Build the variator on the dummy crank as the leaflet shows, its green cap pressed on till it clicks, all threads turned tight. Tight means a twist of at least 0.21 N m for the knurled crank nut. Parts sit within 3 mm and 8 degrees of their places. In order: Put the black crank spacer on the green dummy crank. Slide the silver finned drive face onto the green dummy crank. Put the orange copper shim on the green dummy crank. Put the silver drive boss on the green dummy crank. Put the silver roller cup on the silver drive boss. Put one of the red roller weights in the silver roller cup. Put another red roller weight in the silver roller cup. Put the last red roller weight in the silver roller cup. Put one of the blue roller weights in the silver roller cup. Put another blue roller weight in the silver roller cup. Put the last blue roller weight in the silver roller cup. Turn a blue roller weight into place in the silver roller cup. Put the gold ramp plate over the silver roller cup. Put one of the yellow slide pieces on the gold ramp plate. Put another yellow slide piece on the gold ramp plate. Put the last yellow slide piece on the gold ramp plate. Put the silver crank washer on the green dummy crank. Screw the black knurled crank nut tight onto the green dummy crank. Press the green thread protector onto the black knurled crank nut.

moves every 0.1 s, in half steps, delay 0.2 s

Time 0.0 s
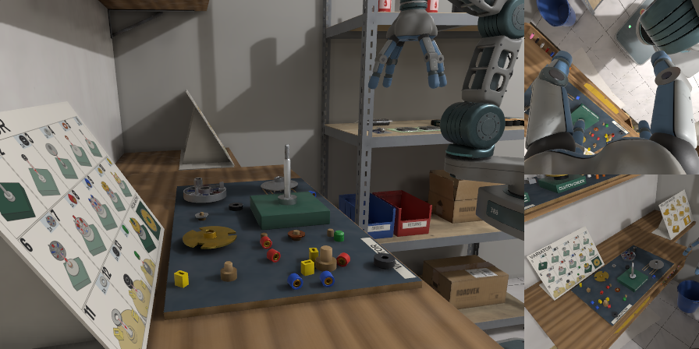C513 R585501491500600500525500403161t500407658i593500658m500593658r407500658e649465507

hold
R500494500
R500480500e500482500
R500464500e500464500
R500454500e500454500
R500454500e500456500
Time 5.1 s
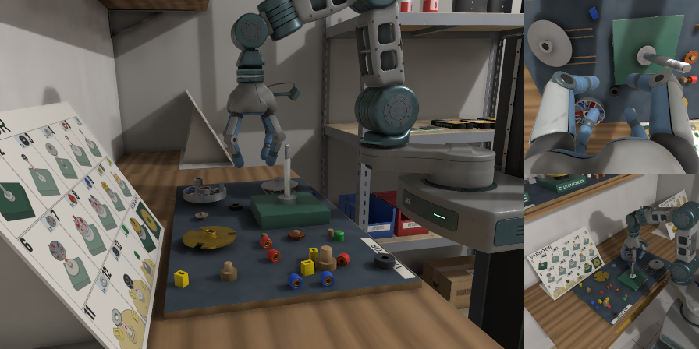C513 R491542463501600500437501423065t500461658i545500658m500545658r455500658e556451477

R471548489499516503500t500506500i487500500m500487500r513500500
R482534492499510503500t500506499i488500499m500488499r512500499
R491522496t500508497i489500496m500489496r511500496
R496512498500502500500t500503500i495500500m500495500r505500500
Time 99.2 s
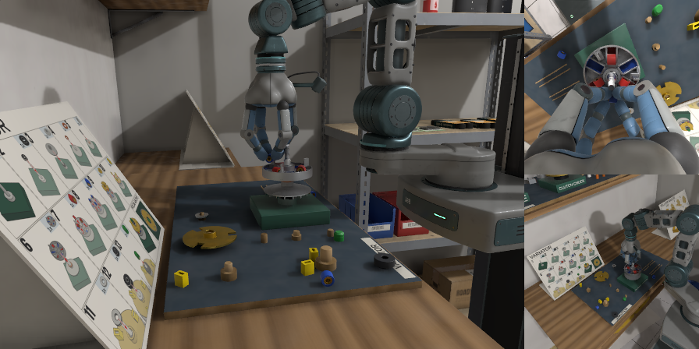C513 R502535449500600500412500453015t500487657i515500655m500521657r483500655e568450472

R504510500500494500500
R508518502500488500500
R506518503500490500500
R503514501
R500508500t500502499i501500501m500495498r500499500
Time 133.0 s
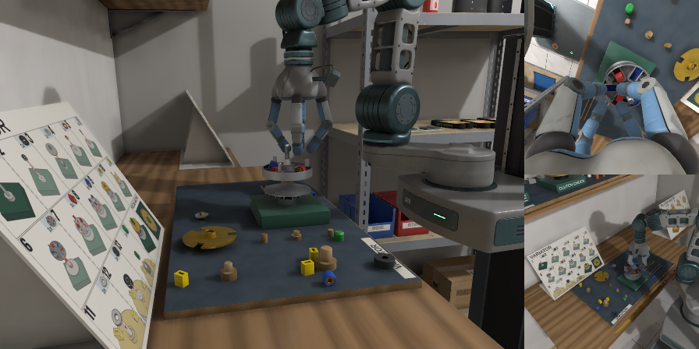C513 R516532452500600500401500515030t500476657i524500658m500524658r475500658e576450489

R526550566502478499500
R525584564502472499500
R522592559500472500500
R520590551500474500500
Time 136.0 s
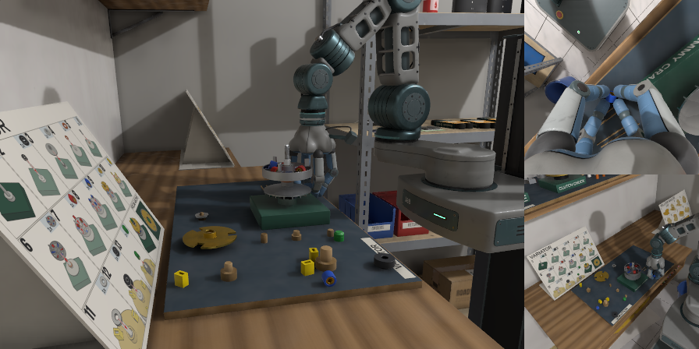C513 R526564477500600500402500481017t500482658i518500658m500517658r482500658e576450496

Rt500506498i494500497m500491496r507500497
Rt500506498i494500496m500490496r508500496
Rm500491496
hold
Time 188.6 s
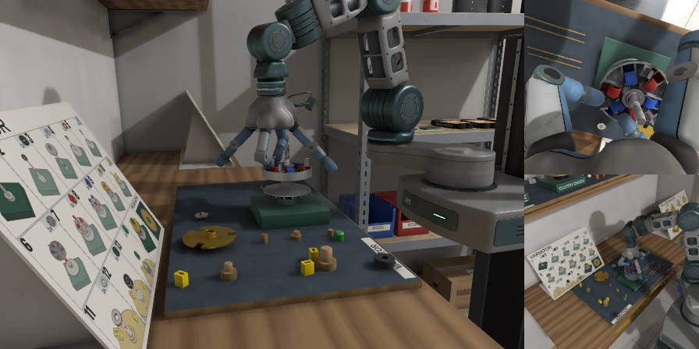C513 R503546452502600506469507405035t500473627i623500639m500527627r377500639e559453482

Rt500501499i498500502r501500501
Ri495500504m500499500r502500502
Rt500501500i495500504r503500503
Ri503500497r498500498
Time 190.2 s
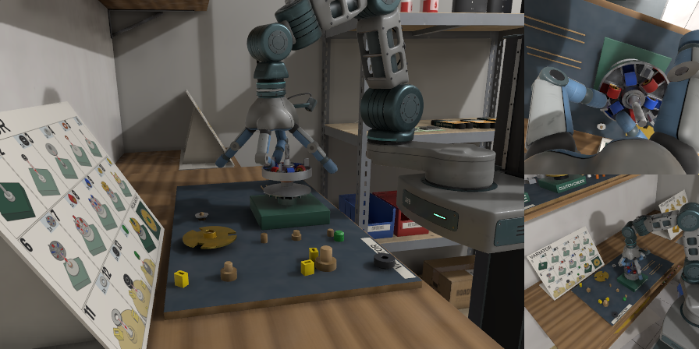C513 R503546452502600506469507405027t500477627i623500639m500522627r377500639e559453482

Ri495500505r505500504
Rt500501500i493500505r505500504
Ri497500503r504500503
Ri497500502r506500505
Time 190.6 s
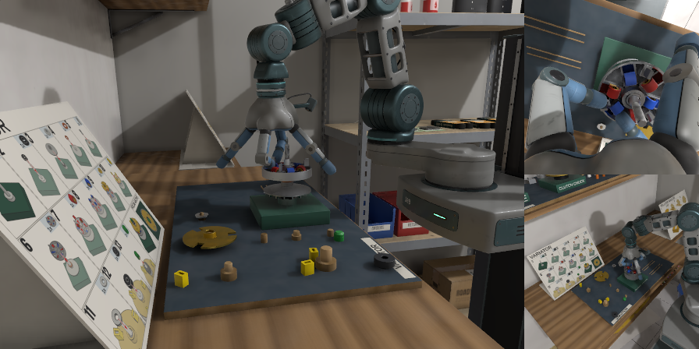C513 R503546452502600506469507405025t500478627i620500642m500521627r380500642e559453482

Ri495500503r506500505
Ri497500502
Ri496500503m500499499r501500500
Rr497500498
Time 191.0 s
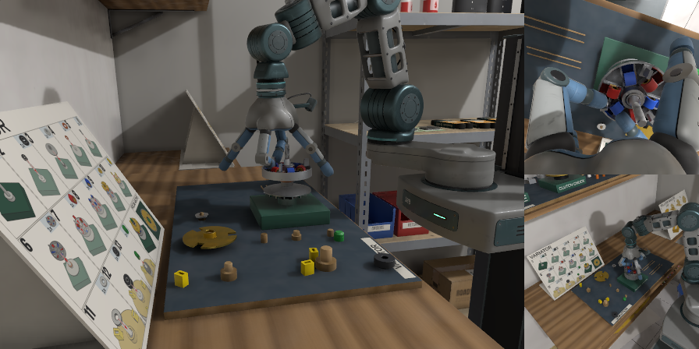C513 R503546452502600506469507405024t500478627i614500646m500521627r386500647e559453482

Rr497500498
Rm500499500r501500501
Rr501500500
Rr498500499
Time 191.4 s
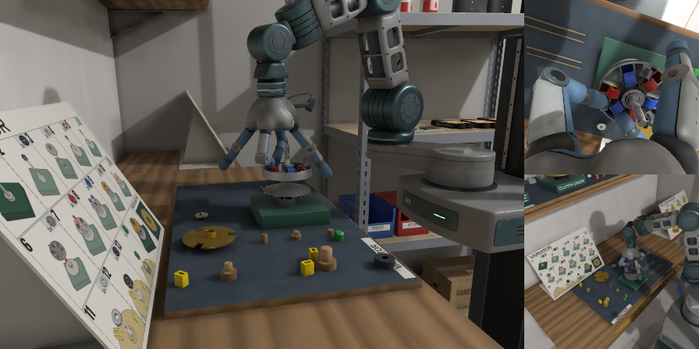C513 R503546452502600506469507405024t500478627i612500648m500521626r384500645e559453482

Rr498500498
Rr502500501
Rr502500501
Rr504500503
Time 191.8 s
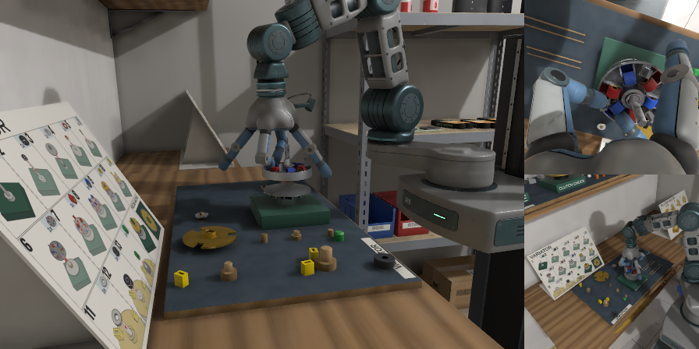C513 R503546452502600506469507405024t500478627i612500648m500521626r384500645e559453482

hold
Rt500501500m500499500
hold
hold
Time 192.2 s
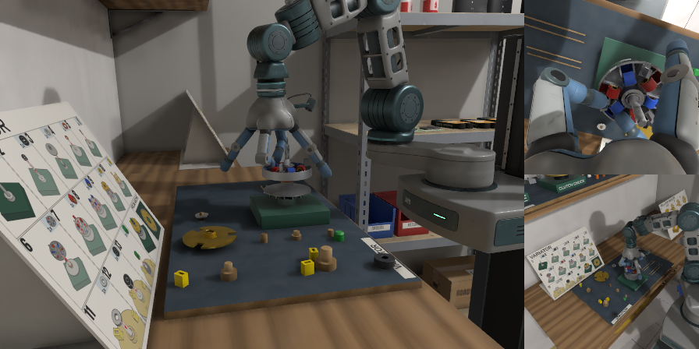C513 R503546452502600506469507405023t500478627i612500648m500521626r388500648e559453482

hold
Rt500501500i512500490m500500501r488500491
hold
Rt500501501
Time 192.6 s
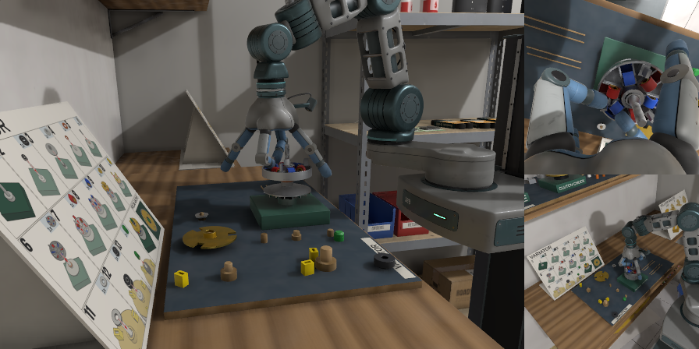C513 R503546452502600506469507405023t500479627i612500648m500520627r389500648e559453482

Ri505500496r495500495
hold
hold
hold
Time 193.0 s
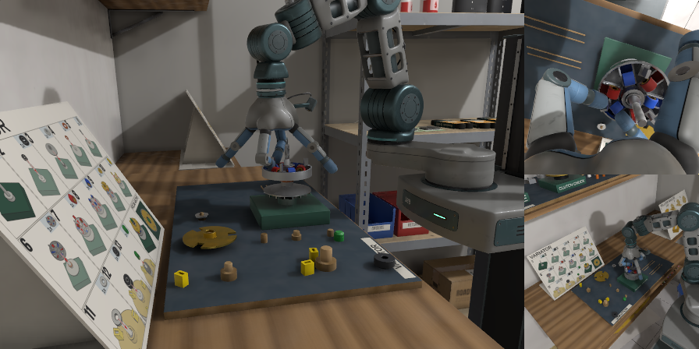C513 R503546452502600506469507405022t500480628i623500639m500521627r377500639e559453482

hold
Rt500499500
hold
hold
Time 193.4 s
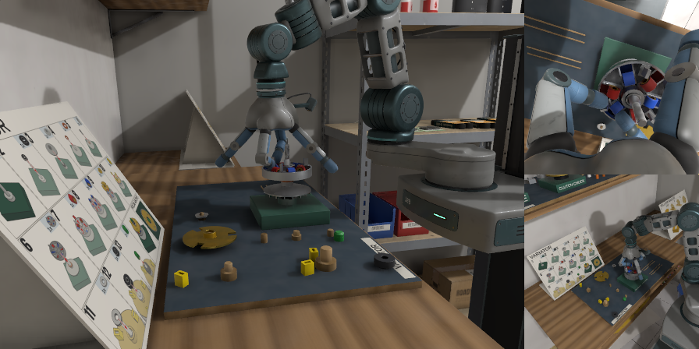C513 R503546452502600506469507405022t500480628i624500638m500521628r376500638e559453482

hold
hold
hold
hold
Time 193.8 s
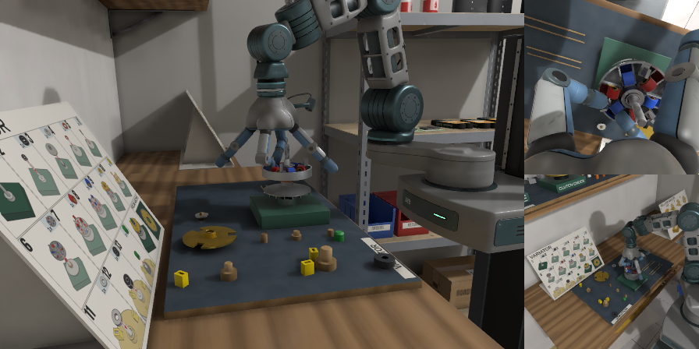C513 R503546452502600506469507405022t500479627i624500638m500521628r376500638e559453482

hold
hold
hold
hold
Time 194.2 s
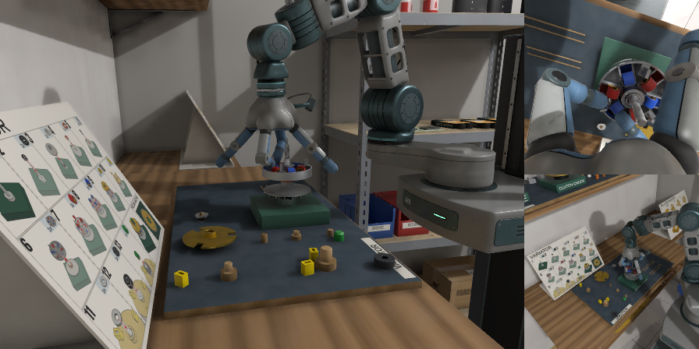C513 R503546452502600506469507405022t500479627i624500638m500521628r376500638e559453482

hold
hold
hold
hold
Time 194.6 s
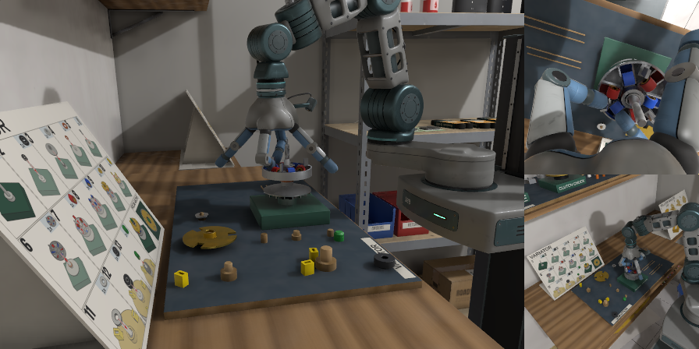C513 R503546452502600506469507405023t500479627i624500638m500521628r376500638e559453482

hold
hold
hold
Rt500500501
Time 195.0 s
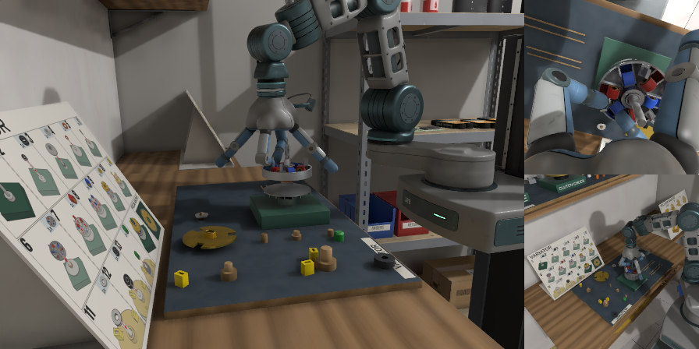C513 R503546452502600506469507405023t500479627i624500638m500521628r376500638e559453482

hold
hold
hold
hold
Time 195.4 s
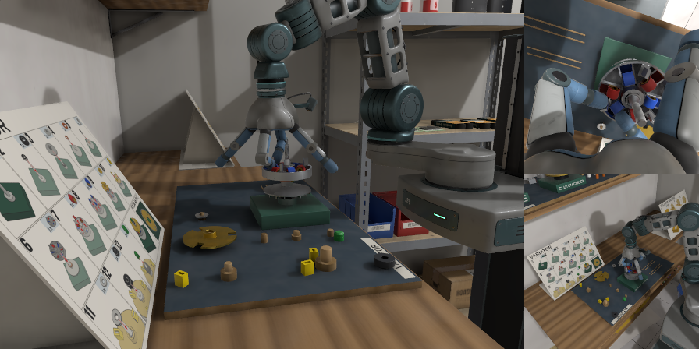C513 R503546452502600506469507405022t500480628i624500638m500521628r376500638e559453482

hold
hold
Rt500501500
Rt500500499
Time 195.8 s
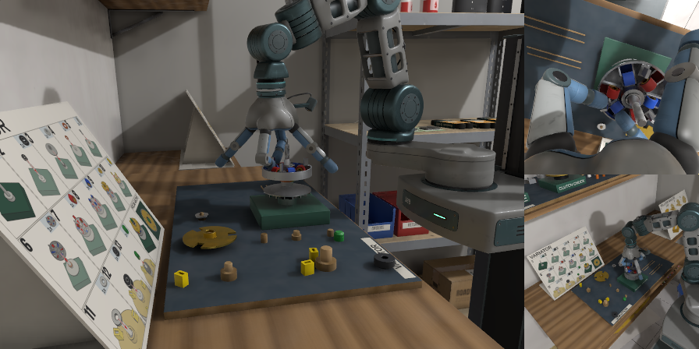C513 R503546452502600506469507405022t500480628i624500638m500521628r376500638e559453482

hold
hold
hold
Rt500500501
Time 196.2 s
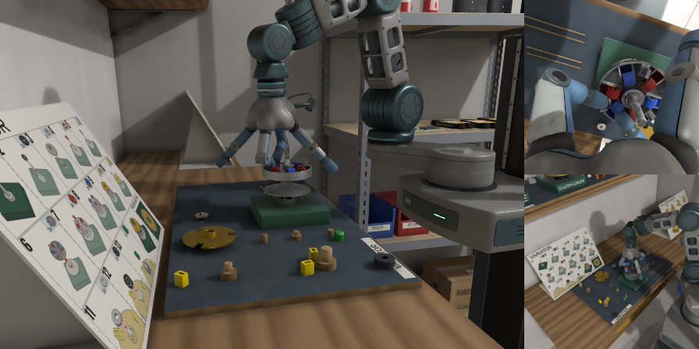C513 R503546452502600506469507405022t500480627i624500638m500521628r376500638e559453482

hold
R500502500
R500504500
hold
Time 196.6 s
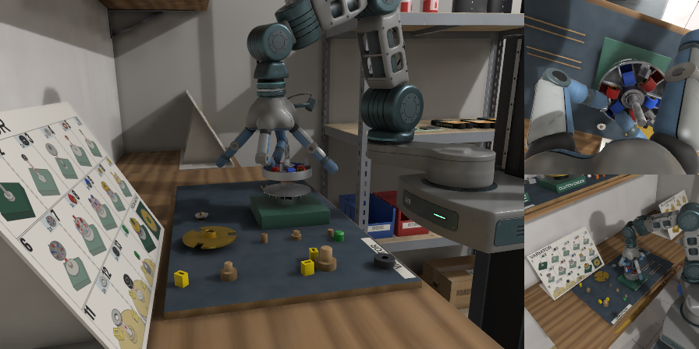C513 R503546452502600506469507405023t500479628i624500638m500521628r376500638e559453482

hold
hold
hold
hold
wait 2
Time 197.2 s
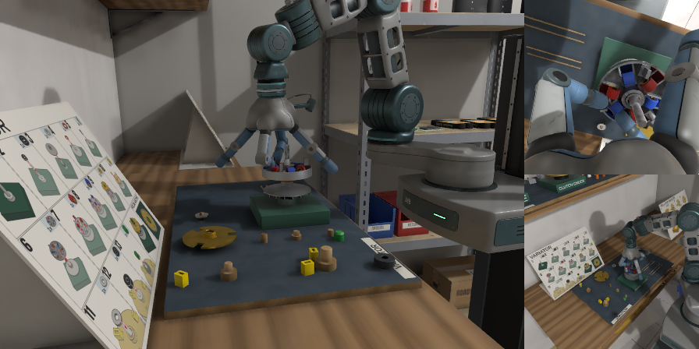C513 R503546452502600506469507405022t500480627i624500638m500521628r376500638e559453482

hold
Rt500499501
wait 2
Rm500499499
hold
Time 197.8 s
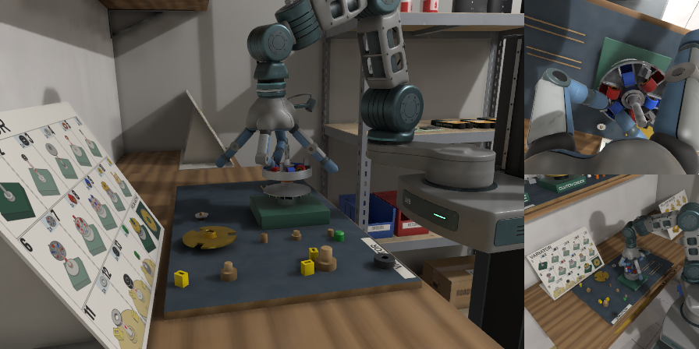C513 R503546452502600506469507405022t500480627i624500638m500521628r376500638e559453482

hold
hold
Rm500500501
hold
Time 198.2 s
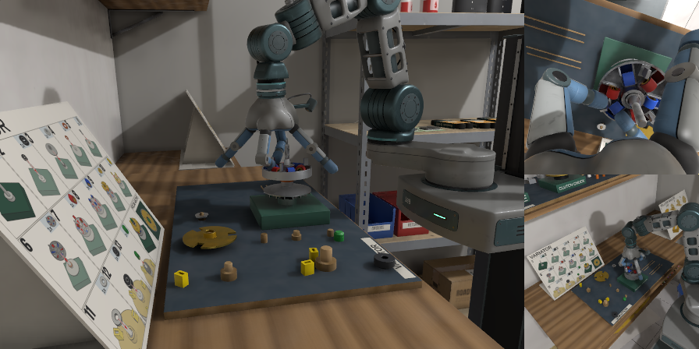C513 R503546452502600506469507405022t500480627i624500638m500520627r376500638e559453482

hold
hold
hold
R499502503508500498500
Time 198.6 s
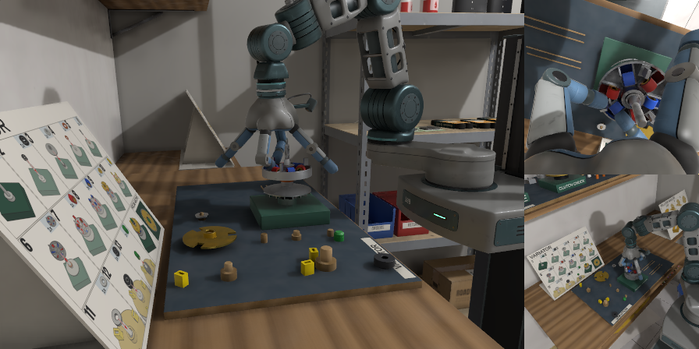C513 R503546452502600507469507405022t500480627i624500638m500520628r376500638e559453482

R499500503516500496500
R498498501519500496500t500499501m500500499
R500496500519500496500
R501496502519500494500
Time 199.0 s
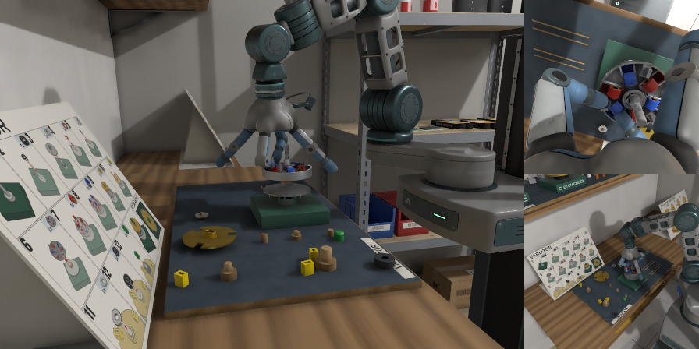C513 R503546453504599514469514406023t500479628i624500638m500521628r376500638e557454479

R500496500518500495500
Rt500501500
R502498499504500500500
Rt500502499
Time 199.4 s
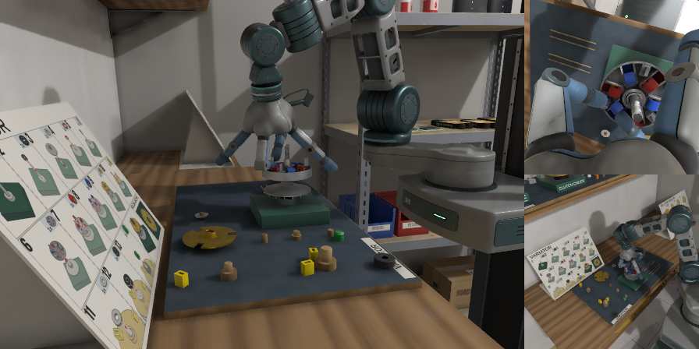C513 R503545453507596525470526408024t500478629i624500638m500521627r376500638e554455472

Rm500499500
Rt500501499
Rt500501498
hold
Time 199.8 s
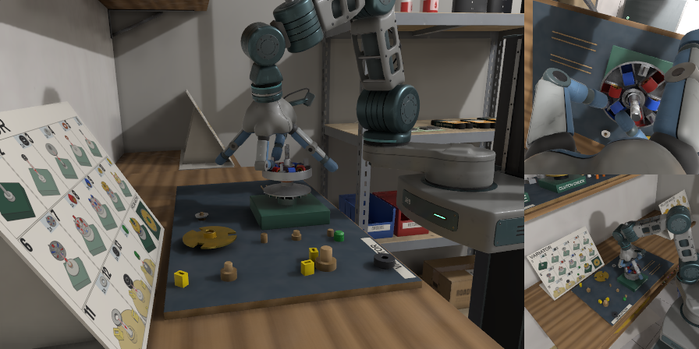C513 R503545453507596526470527409023t500479628i624500638m500521627r376500638e553455471

Rm500499500
hold
hold
hold
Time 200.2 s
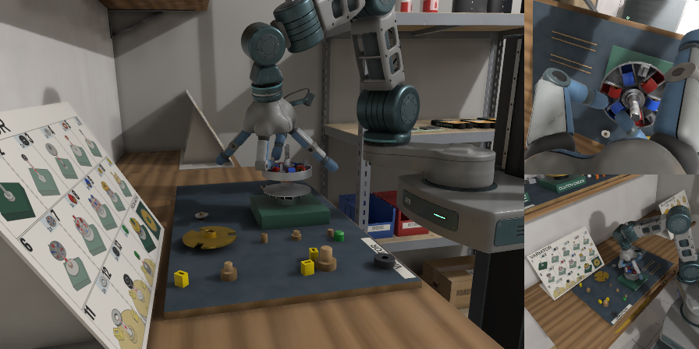C513 R503545453507596526470527409022t500480627i624500638m500521627r376500638e553455471

hold
hold
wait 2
Rt500501500
hold
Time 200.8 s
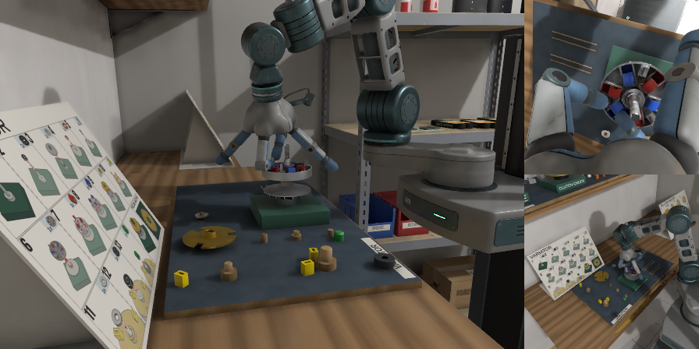C513 R503545453507596526470527409023t500479627i624500638m500521628r376500638e553455471

Rt500500501
hold
hold
hold
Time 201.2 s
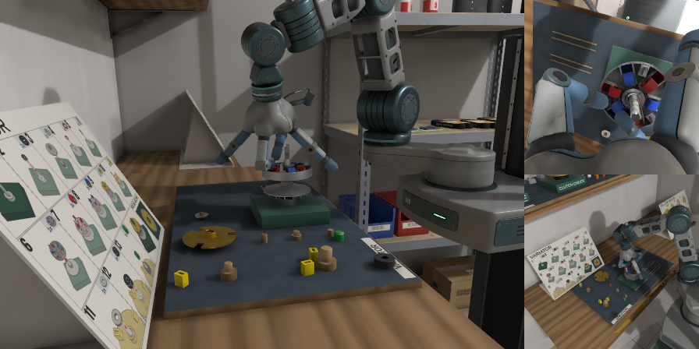C513 R503545453507596526470527409022t500480627i624500638m500520628r376500638e553455471

hold
hold
hold
hold
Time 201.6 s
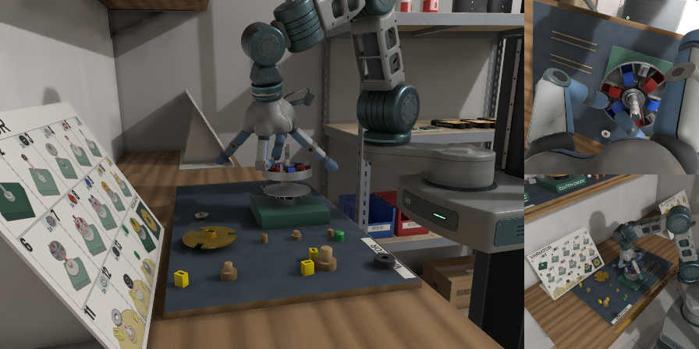C513 R503545453507596526470527409022t500480628i624500638m500520628r376500638e553455471

hold
hold
hold
hold
Rt500500499
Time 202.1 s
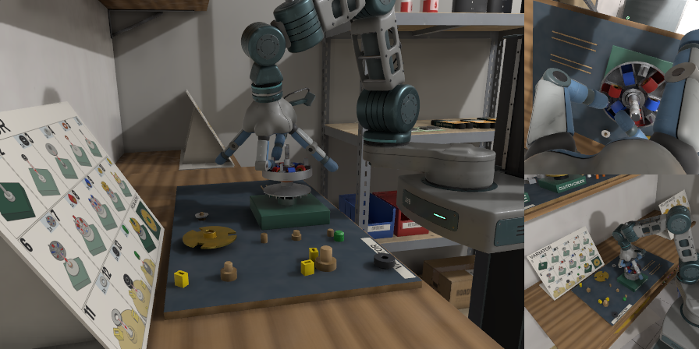C513 R503545453507596526470527409022t500480628i624500638m500520628r376500638e553455471

hold
hold
hold
hold
hold
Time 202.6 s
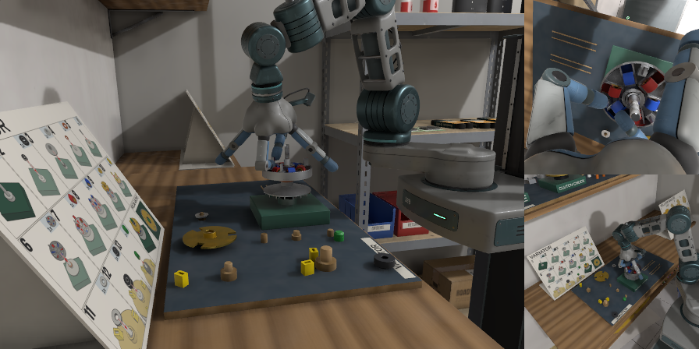C513 R503545453507596526470527409022t500479627i624500638m500520628r376500638e553455471

hold
hold
hold
Rt500500501
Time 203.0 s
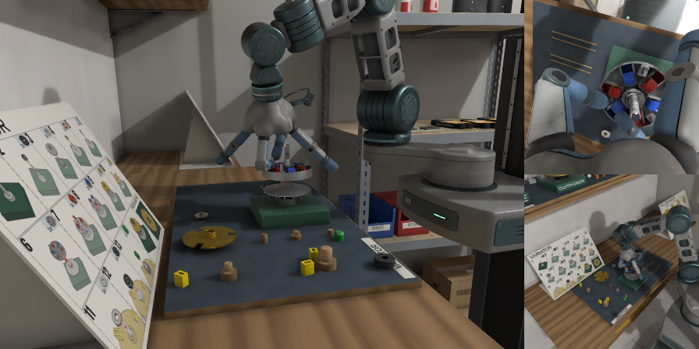C513 R503545453507596526470527409022t500479627i624500638m500520628r376500638e553455471

hold
hold
hold
hold
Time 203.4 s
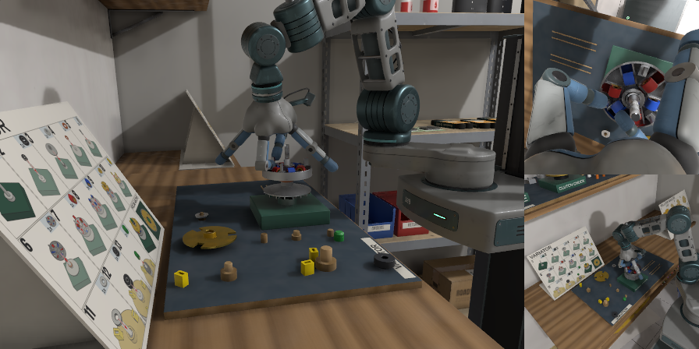C513 R503545453507596526470527409022t500479628i624500638m500520628r376500638e553455471

hold
hold
Rt500500499
hold
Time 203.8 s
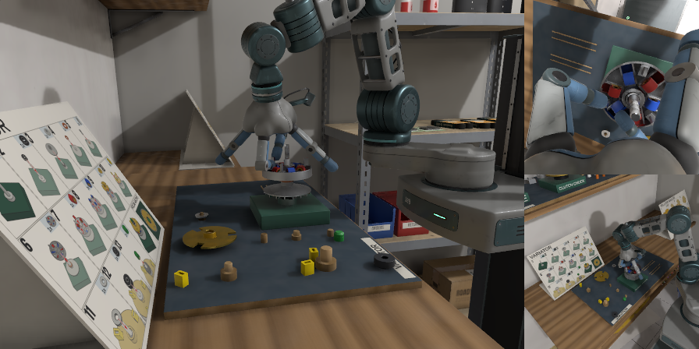C513 R503545453507596527470527409022t500479628i624500638m500520628r376500638e553455471

hold
Rt500501500
hold
hold
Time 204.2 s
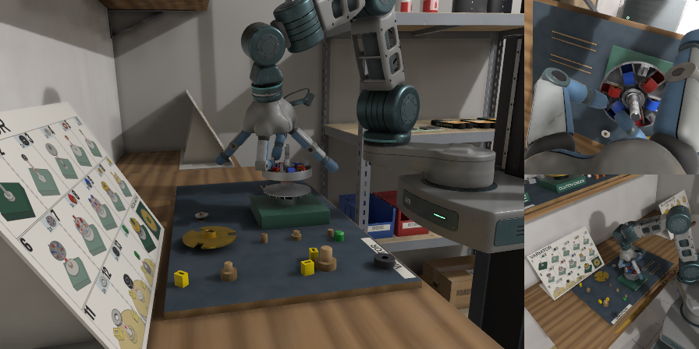C513 R503545453507596526470527409023t500479627i624500638m500520628r376500638e553455471

hold
Rm500500499
hold
hold
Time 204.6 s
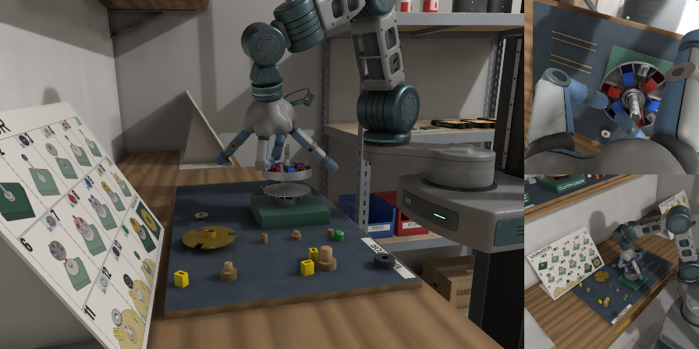C513 R503545453507596526470527409022t500479628i624500638m500520628r376500638e553455471

Rt500494500m500506500
R500498500t500493499m500507500
R500496500t500493499
R500492500t500498500m500502500
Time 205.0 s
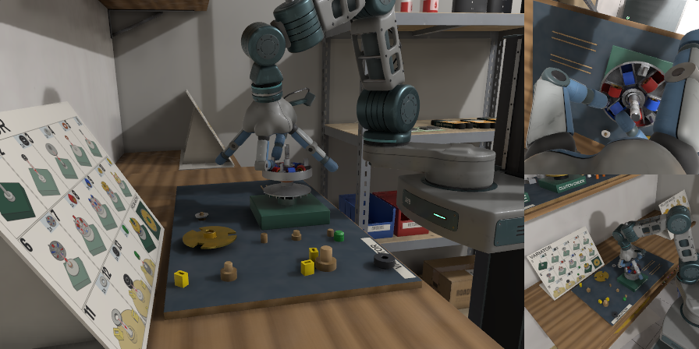C513 R503545453507596526470527409028t500477628i624500638m500523627r376500638e553455471

R500482500
R499468498498500501500
R499448498482500505500t500501500
R499436498466500510500
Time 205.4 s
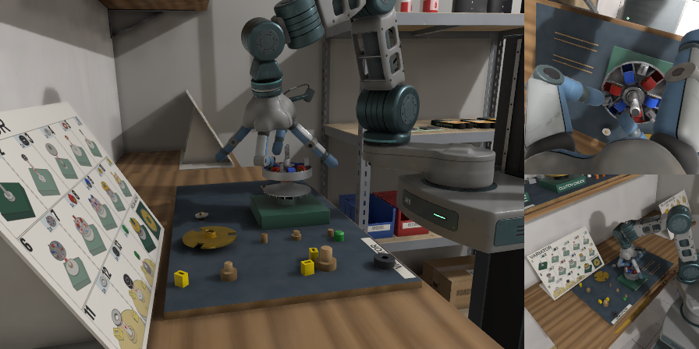C513 R503542453507596526470527408035t500473627i624500638m500527627r376500638e554455471

R499440503464500509500e549490578
R500452500472500507500e535496558
R499470498483500503500
R499482498489500501500
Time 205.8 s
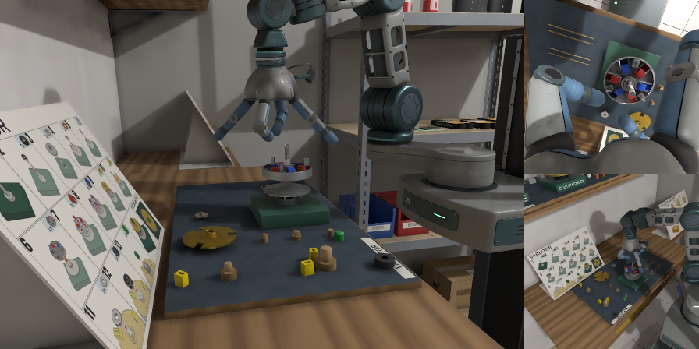C513 R503530452501600506469506405035t500474627i624500638m500527627r376500638e562452482

hold
hold
R500500500500500500500
hold
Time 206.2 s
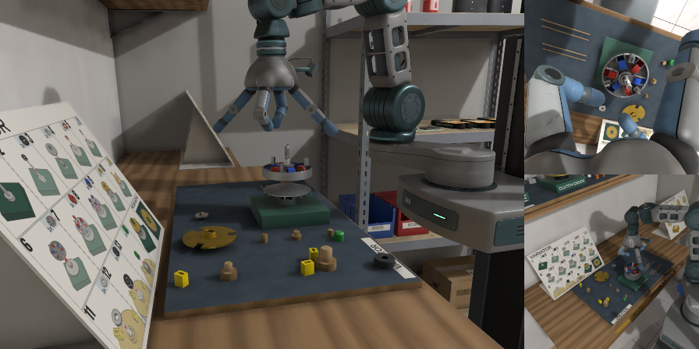C513 R502527452500600500469500405034t500474627i624500638m500527627r376500638e565452487

hold
R500494500
R500488500
R500486500
R500490500
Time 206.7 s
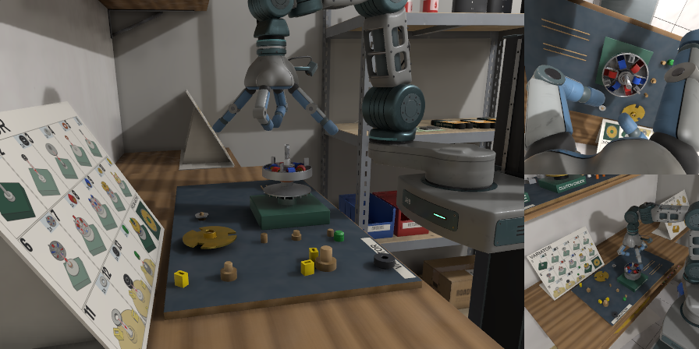C513 R502526452500600500469500405034t500474627i624500638m500527627r376500638e565452487

hold
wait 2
Rt500498504i498500501m500502504r501500501
Rt500485519i491500507m500515519r508500507
Rt500465529i481500514m500540531r519500514
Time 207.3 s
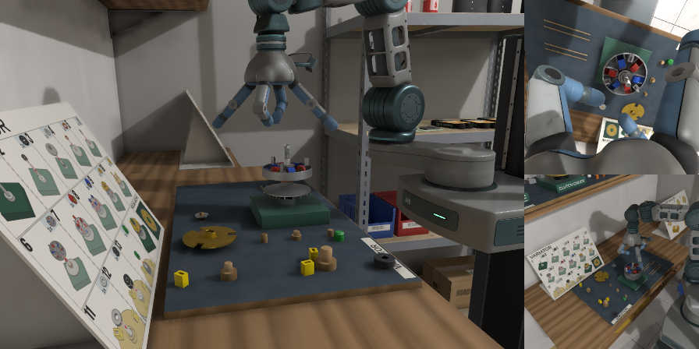C513 R502524452500600500469500405034t500474627i624500638m500527627r376500638e565452487

Rt500445526i474500517m500555527r526500517
Rt500452512i477500513m500548514r524500513
Ri485500508
Rt500486498m500517498
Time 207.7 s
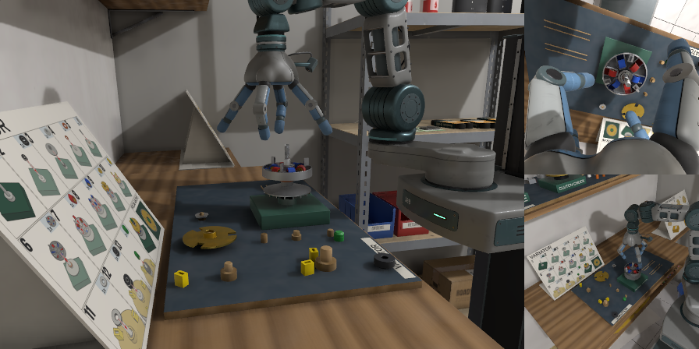C513 R502524452500600500469500405100t500440657i609500650m500559656r391500650e565452487

Rt500493499
hold
R496498493t500511500i487500500m500489500r513500501
R486498480500498500500m500488500r513500500
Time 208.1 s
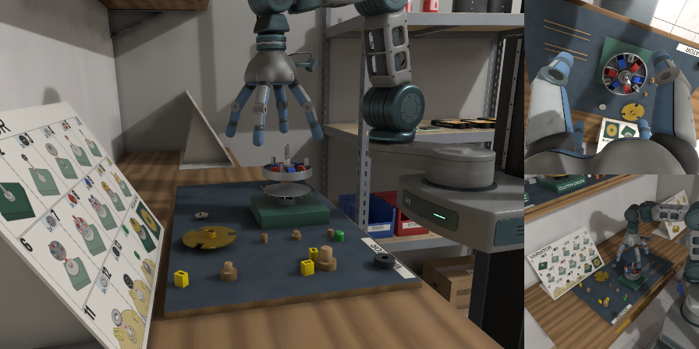C513 R502524452500600500469500405161t500408658i594500657m500591658r407500657e565452487

R471502457500496500500t500511500m500489500r512500500
R453510433500492500500t500510499i490500499m500490499r510500499
R442526418500488500500t500510500i489500500m500489500r511500500
R438546415500484500500t500510500i489500500m500489500r512500500
